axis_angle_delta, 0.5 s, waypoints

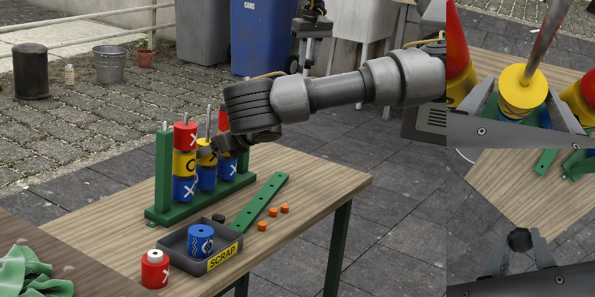R 445 -233 328, 0 0 -100, 75 66 0, 29. L 606 116 143, 79 -23 -57, -28 -96 0, 73. Base. Camera 56 1536 783, 31 -87 -38, -93 -36 6

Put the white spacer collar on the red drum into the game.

right position: 0.0 0.0 0.0; gripper: 1.8
left position: -6.0 6.0 1.4; rotation: -0.13 0.43 -0.89 0.6
base: 0.0 0.0 0.0
